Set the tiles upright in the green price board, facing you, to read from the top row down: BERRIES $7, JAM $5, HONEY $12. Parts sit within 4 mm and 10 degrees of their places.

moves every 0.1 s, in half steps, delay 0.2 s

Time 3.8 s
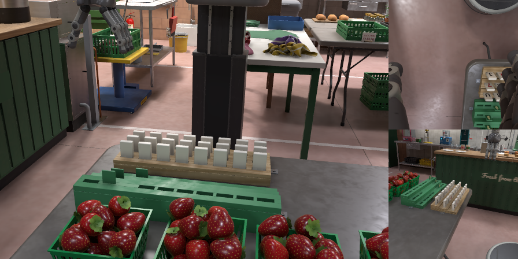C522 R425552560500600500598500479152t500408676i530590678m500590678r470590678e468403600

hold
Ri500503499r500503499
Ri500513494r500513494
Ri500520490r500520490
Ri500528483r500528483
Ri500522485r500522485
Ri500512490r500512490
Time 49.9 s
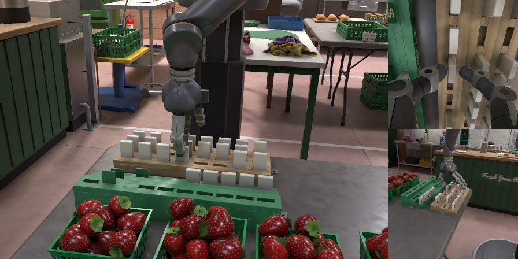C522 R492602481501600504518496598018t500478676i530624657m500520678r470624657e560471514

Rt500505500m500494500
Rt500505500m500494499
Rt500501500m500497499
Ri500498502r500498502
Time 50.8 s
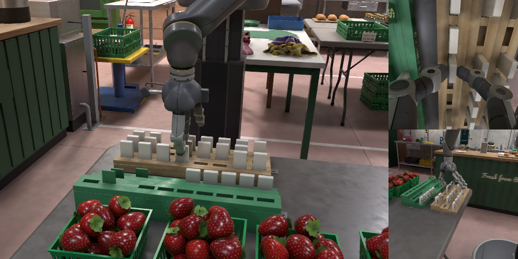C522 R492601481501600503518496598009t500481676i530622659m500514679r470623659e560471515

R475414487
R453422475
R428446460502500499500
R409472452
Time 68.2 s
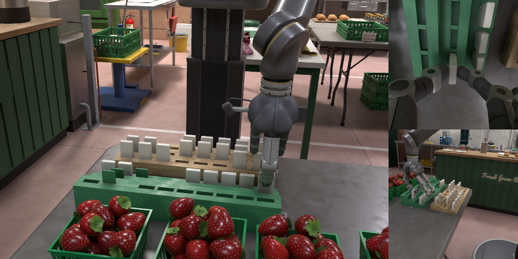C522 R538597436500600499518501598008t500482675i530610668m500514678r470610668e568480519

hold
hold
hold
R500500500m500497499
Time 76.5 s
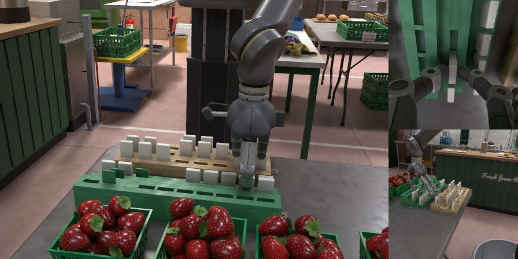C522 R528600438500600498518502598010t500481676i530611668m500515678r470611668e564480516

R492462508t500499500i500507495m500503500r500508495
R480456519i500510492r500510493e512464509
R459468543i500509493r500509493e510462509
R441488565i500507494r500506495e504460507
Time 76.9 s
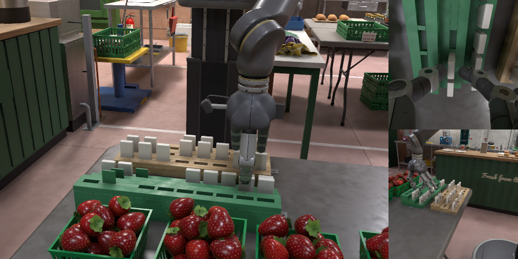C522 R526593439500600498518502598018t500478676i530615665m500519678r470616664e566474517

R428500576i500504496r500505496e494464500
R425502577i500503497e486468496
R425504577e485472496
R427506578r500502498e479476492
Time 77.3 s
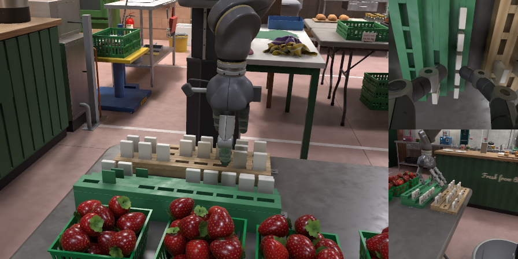C522 R513591453500600498518502598018t500478676i530623658m500519678r470623659e565466518

R428506576e472478488
R425504577e470480488
R427504578r500503497e466482487
R427506578e457488482
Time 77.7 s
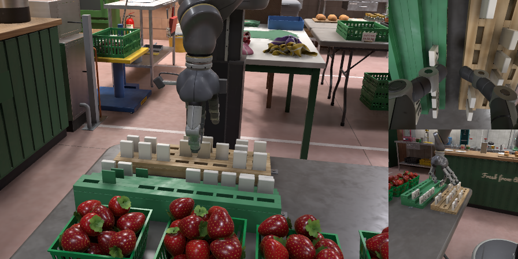C522 R497592470500600498518502598018t500478676i530624657m500520678r470622659e559460516

R427506578e455490482
R428506576e451496481
R434510569
R442516561
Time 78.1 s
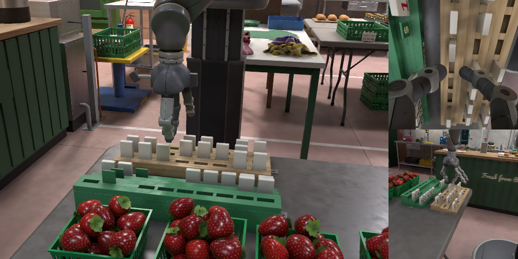C522 R483593485500600498518502598018t500478676i530624657m500520678r470622659e552458513

R462520541
R480518521
R492510506
hold
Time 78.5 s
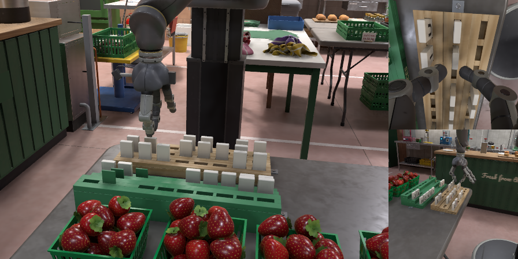C522 R471596498500600498518502598018t500478676i530624657m500520678r470622659e542459509

R500500500
hold
R500502500
R500512500
R500524500
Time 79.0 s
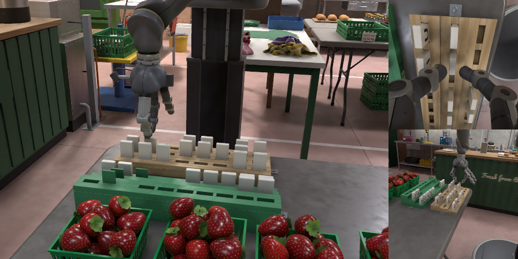C522 R470598499500600498518502598018t500478676i530624657m500520678r470622659e541461508

R500526500
R502524501
R500516500
R500508500
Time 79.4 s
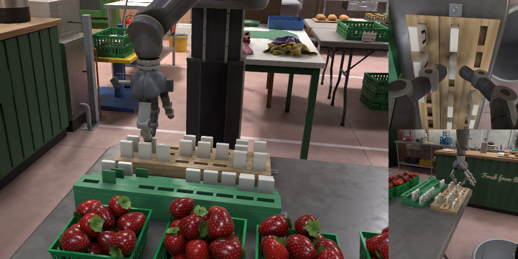C522 R470602499500600498518502598018t500478676i530624657m500520678r470622659e540464508

R500504500
hold
hold
Rt500504500m500495500r500502498
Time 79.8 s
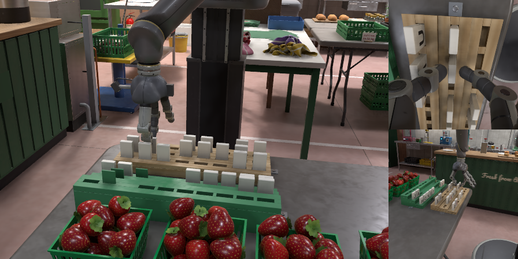C522 R470604499500600498518502598018t500478676i530624657m500520678r470622659e540466507

Rt500505500
Rm500494500
Rt500505500m500494500r500503497
Rt500501500m500498499
Rt500502499i500497503m500495498r500502499
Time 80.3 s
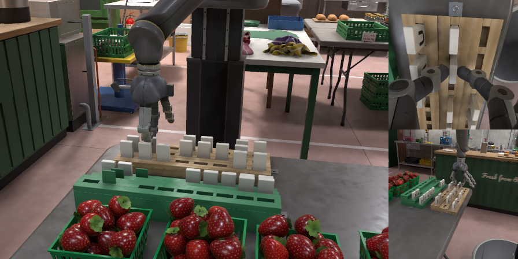C522 R470604499500600498518502598010t500482676i530624657m500515678r470621660e540466507

R500498500i500494505r500499501
R500488500t500504499i500493506m500494498r500498502
R500472500t500504499i500492506r500496503
R501446496i500492506
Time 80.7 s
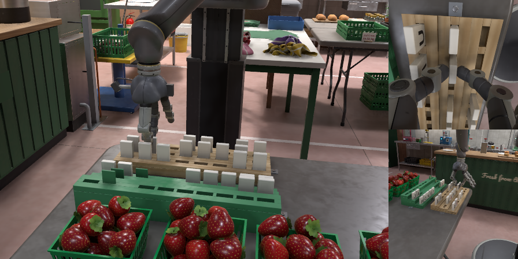C522 R470603499500600498518502598009t500482676i530620661m500514678r470621661e540465507

R506426491r500497502e522446518
R524422473i500496503r500495503
R540432451r500494504
R554458430
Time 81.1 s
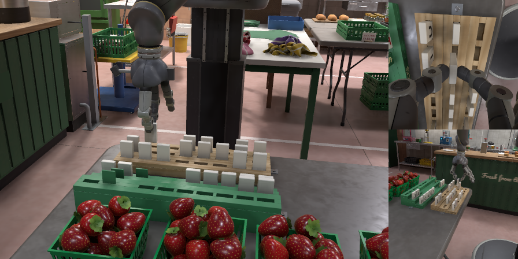C522 R472589496500600498518502598008t500483676i530612667m500514678r470616664e545454511

R563486420
R568504417
R568510417
R566510417
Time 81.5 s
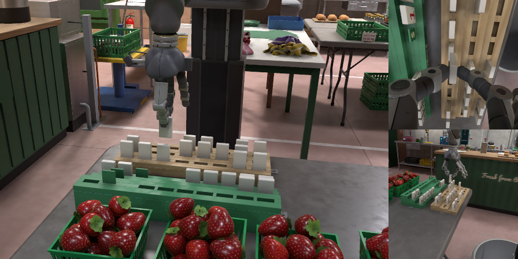C522 R483584482500600499518502598008t500483676i530611667m500514678r470612667e552452515

R566510418e529536506
R566510418e528538505
R568510419
R566510418
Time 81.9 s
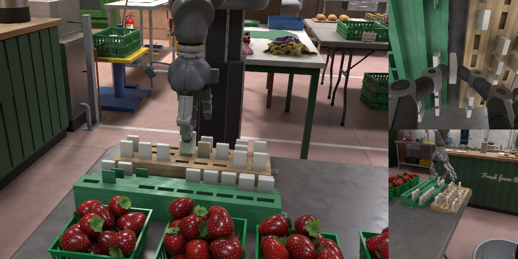C522 R498586464500600499518501598008t500483676i530611667m500514678r470611667e560459516

R564514418
R559522427
R549528441
R526530466
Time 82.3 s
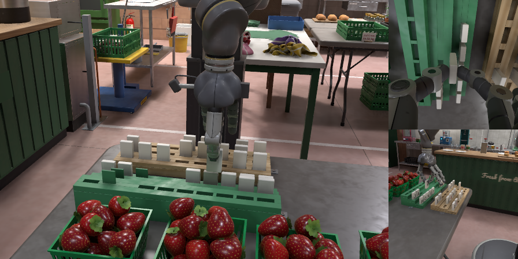C522 R512589446499600499518501598008t500483676i530611667m500514678r470611667e562468516

R507526489
R498516499
hold
hold
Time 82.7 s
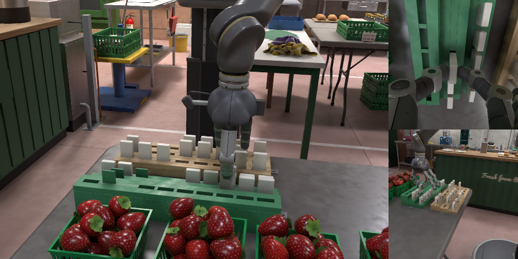C522 R518595440499600499518501598008t500483676i530611667m500514678r470611667e561476515

hold
R500504500
R500510500
R500514500
R500516500
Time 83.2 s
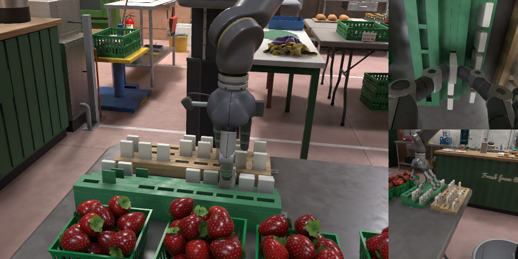C522 R518596440500600498518502598008t500483676i530611667m500514678r470611667e561477514

R499516502
R498512499
R498506499
R500502500
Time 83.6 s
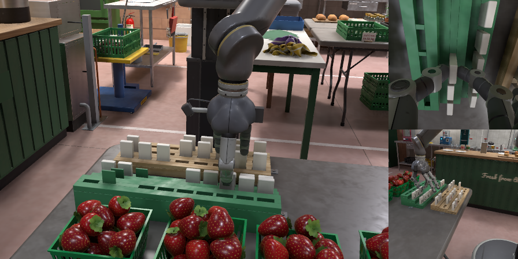C522 R518599440500600499518501598008t500483676i530611667m500514678r470611667e560478514

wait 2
Rt500503499i500499500m500496498
R500500500t500501500i500499500m500499500
Rt500499500i500501500m500501500
R500496500t500498500i500501500m500502500
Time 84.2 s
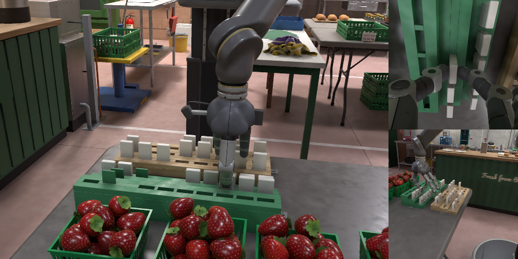C522 R517600440500600498518502598008t500483676i530610668m500514678r470611667e560479514

R500486500t500496500m500503500
R499470502t500495500m500504500
R503450511t500497500i500503498m500504500r500503498e521466514
R507440527i500508494r500508494
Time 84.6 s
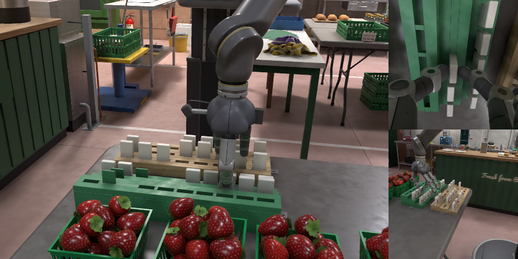C522 R518598440500600498518502598013t500480676i530611668m500517679r470611667e561477514

R515458558i500510492r500510492
R521484589i500509492r500509493
R527508605i500507494r500506495
R529518607r500504497
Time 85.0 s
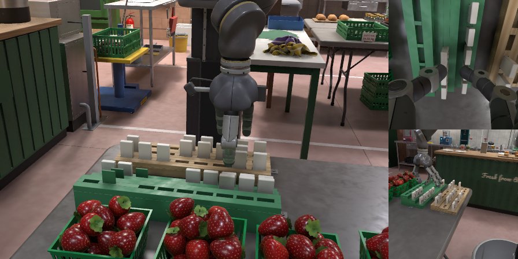C522 R519588446500600498518502598019t500478676i530617663m500520679r470618662e566468518

R527524607e548480544
R527524605e546486544
R527524605e540486542
R525524604e536486541
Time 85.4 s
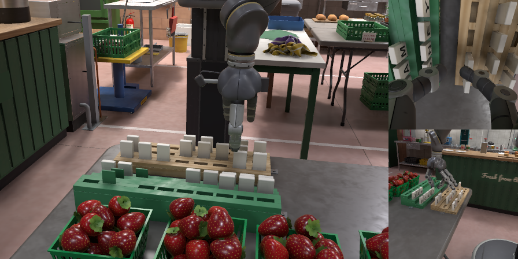C522 R525591469500600498518502598019t500478676i530624657m500520679r470624657e578461528

R523524598e533492538
R524522587e530496535
R516518562e520502524
R509514536
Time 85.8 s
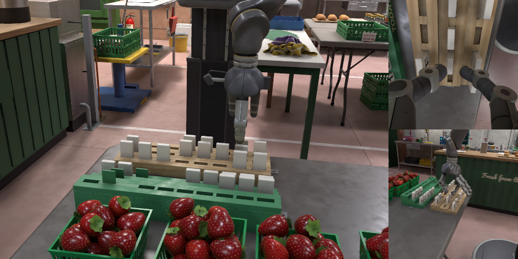C522 R531596492500600498518502598019t500478676i530624657m500520679r470625657e586458537

R504508516
R501504504
hold
hold
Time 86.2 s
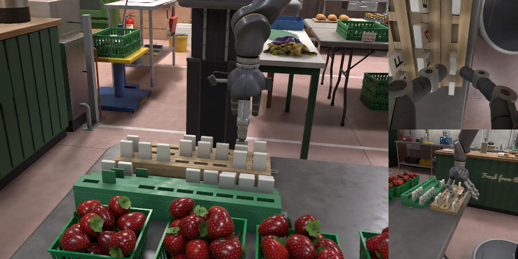C522 R534599501500600498518502598019t500478676i530624657m500520679r470625657e589458541

R500512500
R500524500
R500526500
R500522500
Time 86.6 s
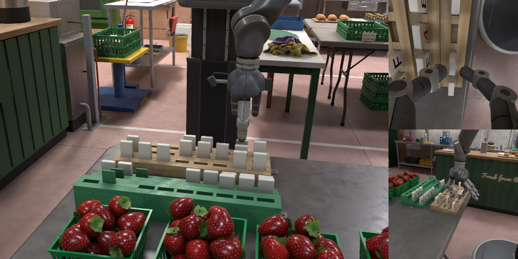C522 R534601501500600498518502598019t500478676i530624657m500520679r470625657e589459541

R500516500
R500510500
hold
hold
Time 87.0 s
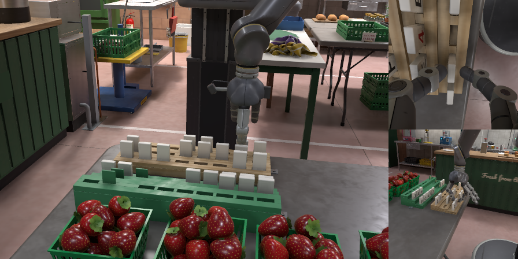C522 R534606501500600499518502598019t500478676i530624657m500520679r470625657e589464539

hold
Rt500506500m500494500
hold
Rm500493500
Rt500506499m500493499
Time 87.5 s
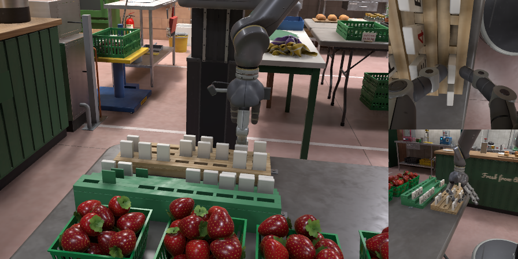C522 R534606501500600498518502598012t500481676i530624657m500517679r470625657e589464539

Rt500502499m500496498
Rt500503498i500495504m500494497r500496504
R498494499i500493506r500493506
R498480499i500493506
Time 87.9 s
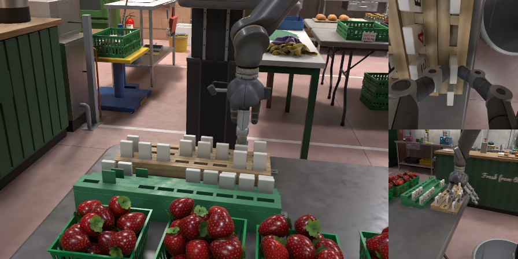C522 R534606501500600498518502598008t500483676i530624658m500515679r470624658e589464539

R500458500t500503499i500492506m500495498r500495504
R502434501r500496503e502446521
R484428491r500496503
R455442475i500497502r500496503
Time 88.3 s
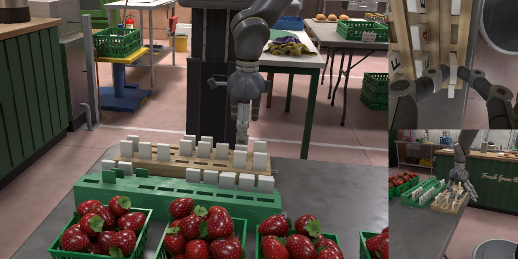C522 R533600501500600498518502598008t500483676i530615665m500514678r470617663e589460540

R426460459
R412472451
R406476449
R404478449
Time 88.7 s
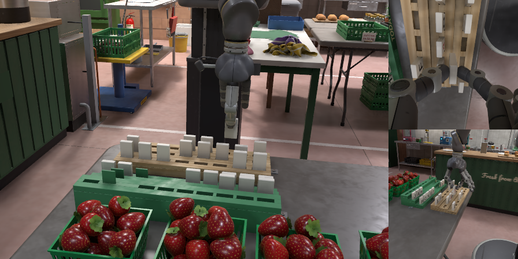C522 R520587494500600498518502598008t500483676i530612667m500514678r470613666e580450534

R404480449
R405480447e438510452
R406480449e437512456
R406480449e431512456
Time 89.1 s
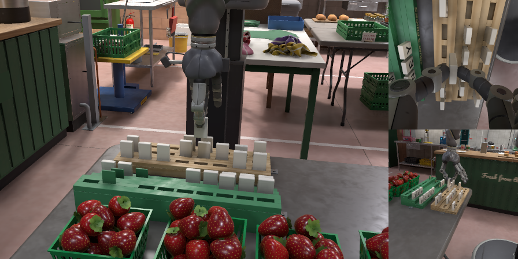C522 R501583484500600499518501598008t500483676i530612667m500514678r470613666e569450524

R405480447e428512460
R405480447
R404480449
R406480449
